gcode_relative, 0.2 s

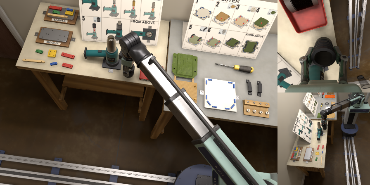R 610 -550 852, -1 0 -100, 23 97 0, 57. Base. Camera 566 11 1860, -2 -40 -92, -99 -12 7

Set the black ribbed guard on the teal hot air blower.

G91 G1 X1.5 Y0.0 Z39.3 A0.0 B0.0 C7.5 S47.7
